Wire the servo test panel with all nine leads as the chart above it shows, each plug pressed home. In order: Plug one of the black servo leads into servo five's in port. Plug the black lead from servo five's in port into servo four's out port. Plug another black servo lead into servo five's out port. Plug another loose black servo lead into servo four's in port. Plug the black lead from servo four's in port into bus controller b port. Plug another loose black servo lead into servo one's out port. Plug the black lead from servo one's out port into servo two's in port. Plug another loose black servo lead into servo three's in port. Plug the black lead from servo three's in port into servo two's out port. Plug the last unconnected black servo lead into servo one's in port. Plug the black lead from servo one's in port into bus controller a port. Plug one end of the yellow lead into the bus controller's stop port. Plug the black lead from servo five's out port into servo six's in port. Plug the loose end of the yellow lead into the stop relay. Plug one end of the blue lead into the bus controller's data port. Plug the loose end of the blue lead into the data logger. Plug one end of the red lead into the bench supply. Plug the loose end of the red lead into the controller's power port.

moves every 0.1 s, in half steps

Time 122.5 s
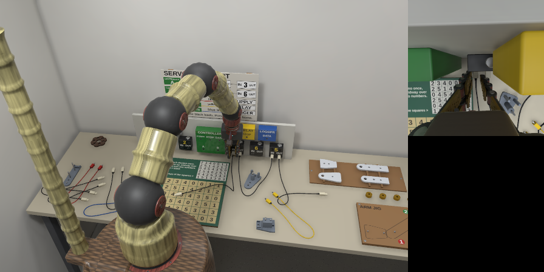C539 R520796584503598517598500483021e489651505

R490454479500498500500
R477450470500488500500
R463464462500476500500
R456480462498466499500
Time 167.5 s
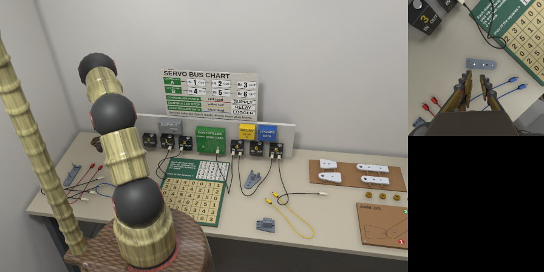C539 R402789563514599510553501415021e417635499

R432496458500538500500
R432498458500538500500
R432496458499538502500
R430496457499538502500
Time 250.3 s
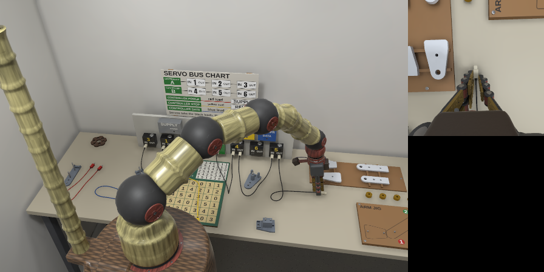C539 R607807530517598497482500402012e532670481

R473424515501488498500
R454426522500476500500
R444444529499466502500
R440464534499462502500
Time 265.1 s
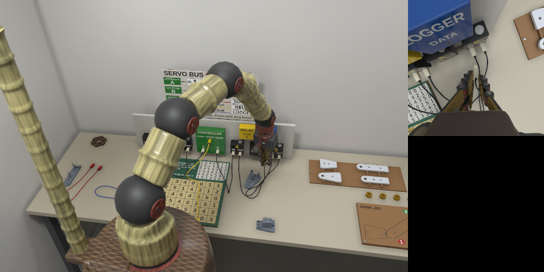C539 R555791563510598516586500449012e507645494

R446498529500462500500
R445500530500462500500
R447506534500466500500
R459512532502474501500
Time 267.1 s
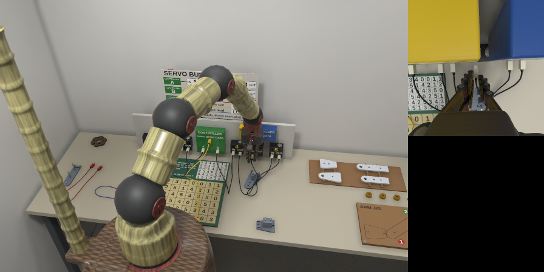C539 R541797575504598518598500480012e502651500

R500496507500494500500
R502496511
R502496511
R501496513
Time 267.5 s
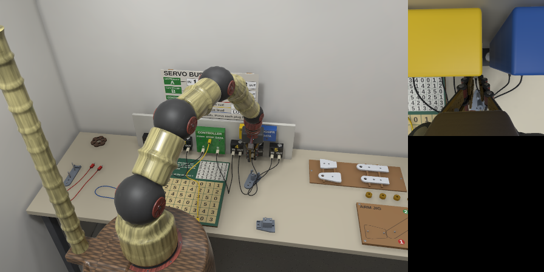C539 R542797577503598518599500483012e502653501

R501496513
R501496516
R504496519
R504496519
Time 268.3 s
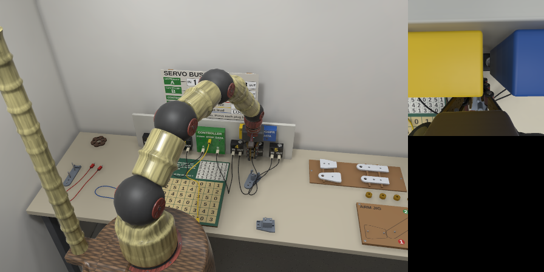C539 R542797579503599517599500483012e502655502

hold
hold
R499494502500500500514
R499494502500500500509
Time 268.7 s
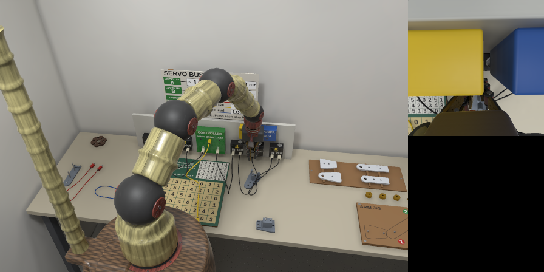C539 R542797579503599517599500483012e502655502

hold
hold
hold
R499496497
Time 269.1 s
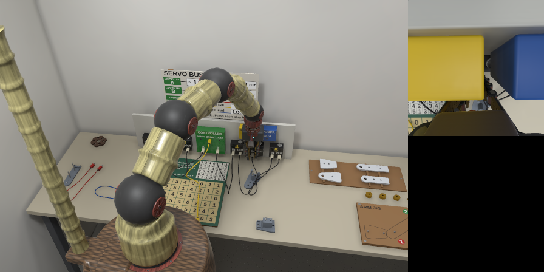C539 R542797580503599517599500483022e502655502

R498484492
R495462482
R486448471501504498500
R471454461500512500500
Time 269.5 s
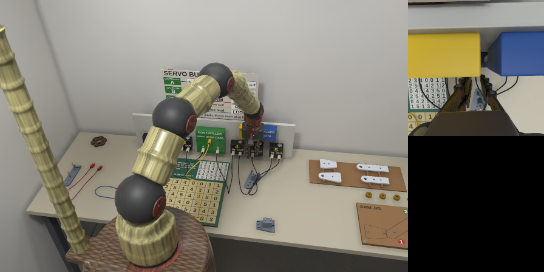C539 R542792578503598518599500483021e501648500

R461472454500524500500
R462484457500532500500
R463494458499538502500
R467496460499540502500
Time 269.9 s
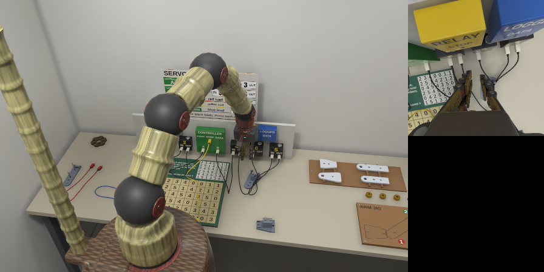C539 R534787568507598517592500462021e496638496

R470496462497540501500
R470496462498540499500
R472496464500540500500
R472496464500540500500
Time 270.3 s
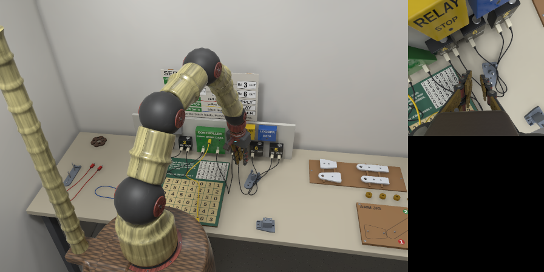C539 R528787561511598514578500437021e492634495

R473496465499540502500
R472498466497540501500
R474498467498540499500
R475496469500540500500
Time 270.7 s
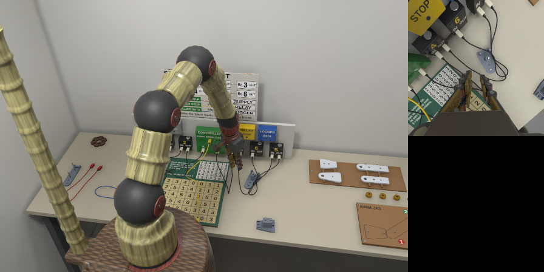C539 R522787554515598510556500417021e487631494

R475496466500540500500
R475498466500540500500
R475498469500540500500
R475498469500540500500
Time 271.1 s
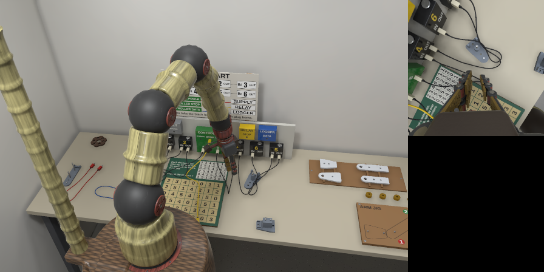C539 R517787548516598506534500406021e483630492

R474496470500540500500
R475496469500540500500
R475496469500540500500
R475498469499540502500
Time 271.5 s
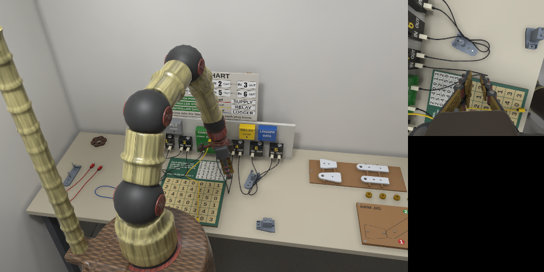C539 R511787542518598501502501400021e480629490

R477498470499540502500
R477498470500540500500
R475496469500540500500
R475496469500540500500
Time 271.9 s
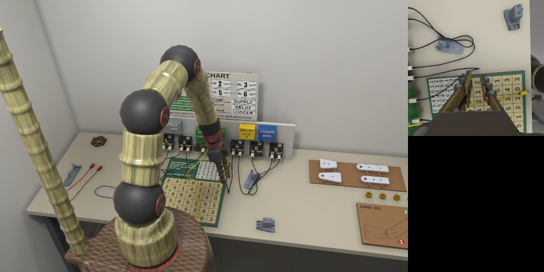C539 R506787536517599496473501404021e477628489

R477498467500540500500
R475498469500540500500
R475496469499540502500
R475496469499540502500
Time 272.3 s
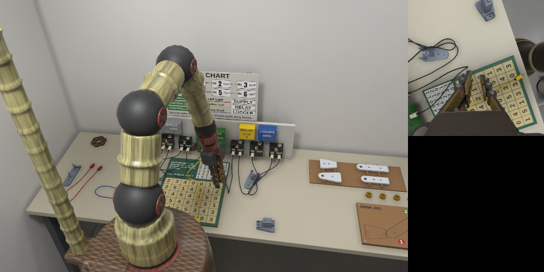C539 R501787530515599491446500416021e475627487

R475496469500540500500
R475498466500540500500
R475498466500540500500
R474496467500540500500
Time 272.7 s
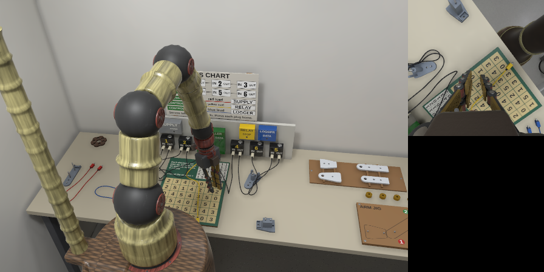C539 R496787523512599488424501435021e473626485

R473498465500538500500
R473498465500540500500
R473498465502540501500
R470502462499540502500
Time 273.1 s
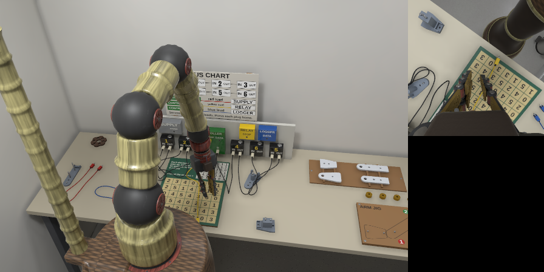C539 R490787516508599485409501459021e471624483

R470504462499540502500
R470506462500540500500
R469512460500540500500
R469520460500538500500
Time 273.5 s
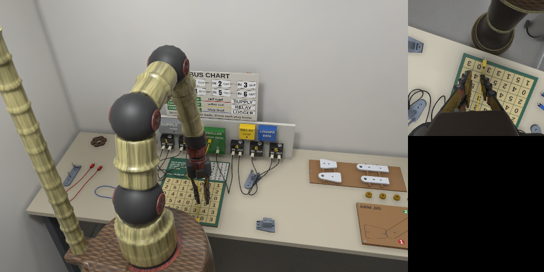C539 R483789509503599483401501487021e470624481

R473524465502530501500
R479526471
R486522481
R492516487
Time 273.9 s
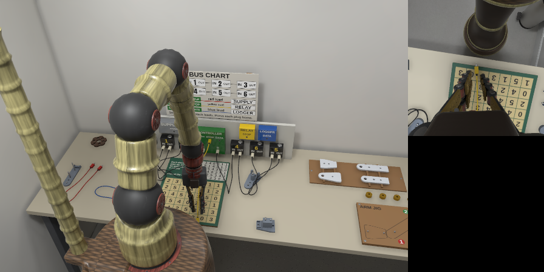C539 R479795503500599484400500500021e469628482

R496508495500500500500
R499500497
hold
hold
hold
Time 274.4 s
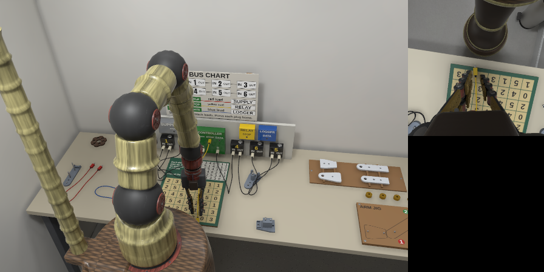C539 R478796503500599484400500500021e469628482

hold
hold
R504498498
hold
R502498497
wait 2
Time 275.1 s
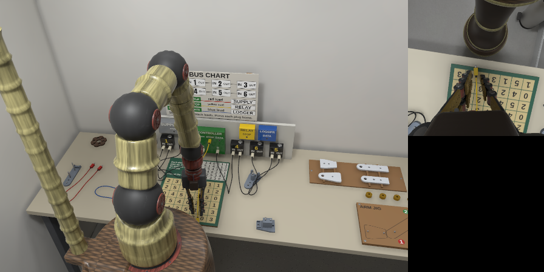C539 R478796503500599484400500500021e469629482

R501516498
R501534498499500502500
R501540496
R503530499
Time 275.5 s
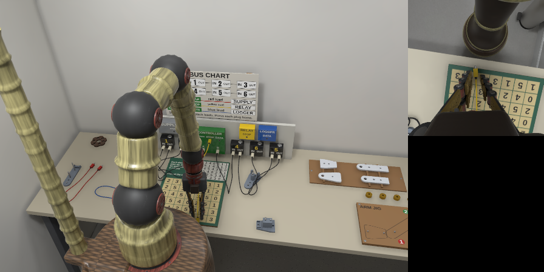C539 R478802503500598483400500500021e470634485

R501520498
R499512497
R499504497
hold
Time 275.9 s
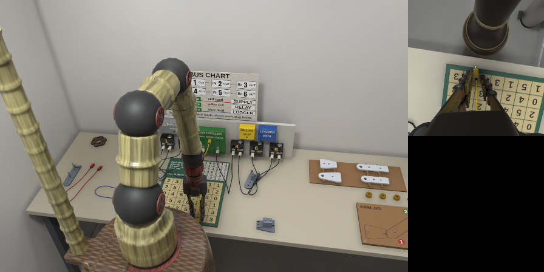C539 R479805503500599483400500500021e471637487

hold
R499502497500500500479
hold
hold
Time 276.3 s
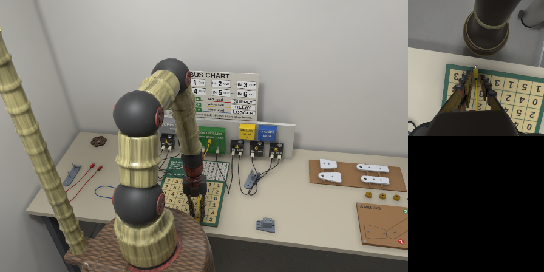C539 R478805503501599483400501500021e471637487

hold
hold
hold
hold
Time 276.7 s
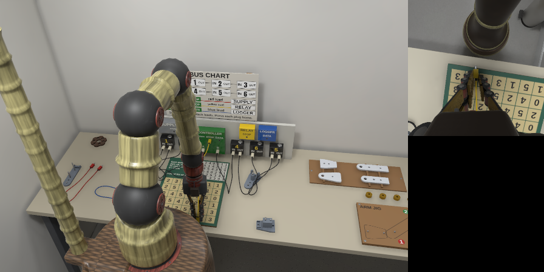C539 R479806503501599483400501500012e471637487

hold
hold
hold
R501486498
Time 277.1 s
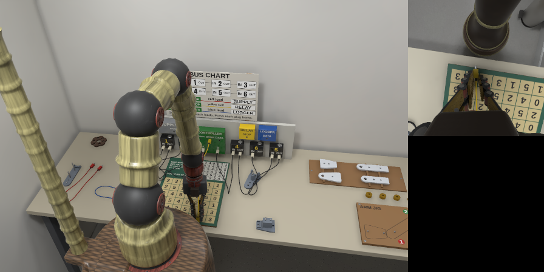C539 R479806503501599483400501500012e471637487

R503462502
R510442510501496503500
R518436517500488500500
R522444525500478500500
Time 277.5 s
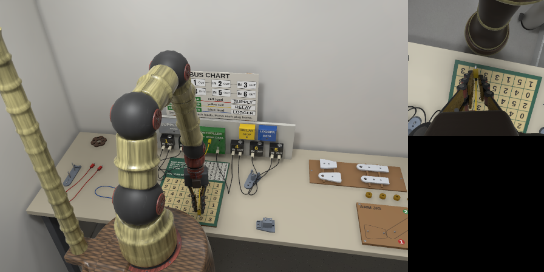C539 R481795506501599484400500494012e471629483

R524456529498468499500
R526466530497462501500
R527472531500460500500
R527476531500460500500
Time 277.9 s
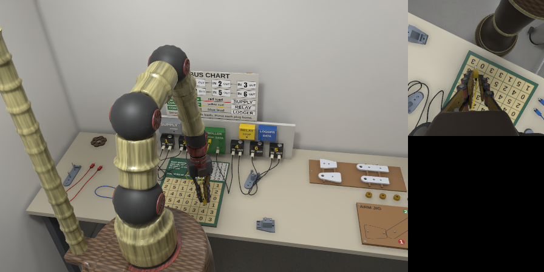C539 R486788512505599484405500468012e470624482

R526480530500460500500
R526482530500462500500
R526484530500462500500
R527486528500460500500
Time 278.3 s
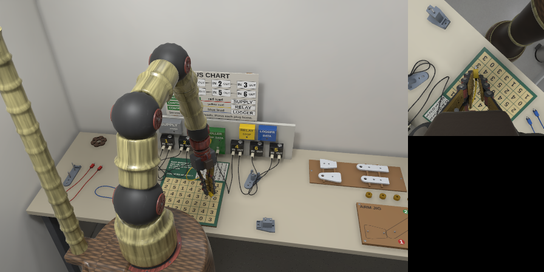C539 R491785519509599486418499443012e471623483

R527486528501460498500
R526486530501460498500
R522488527500462500500
R524490526500460500500
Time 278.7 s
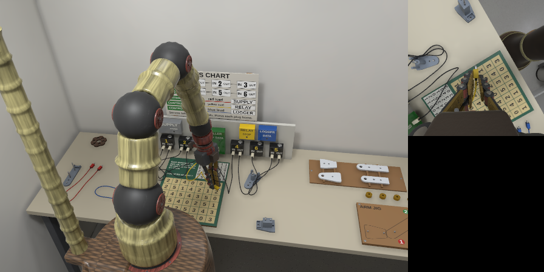C539 R496783525513598489438499422012e472623484

R524490526500460500500
R522488527501460498500
R522488527501462498500
R522488527500462500500
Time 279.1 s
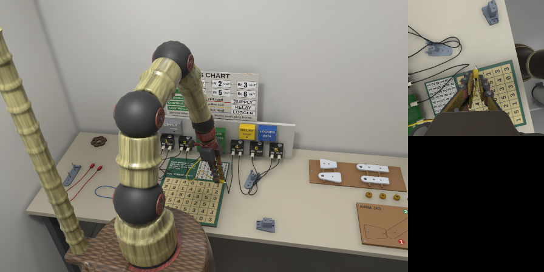C539 R501781531516598493462500407012e473623485

R524488526500460500500
R524488526502460501500
R524488526502460501500
R524488526500462500500
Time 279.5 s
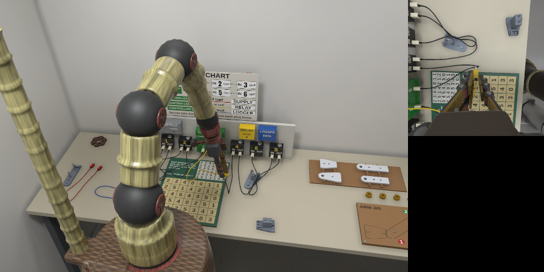C539 R506780537517599498491500400012e475622485

R522490525501462498500
R521488526501460498500
R521488526500460500500
R522486527500460500500
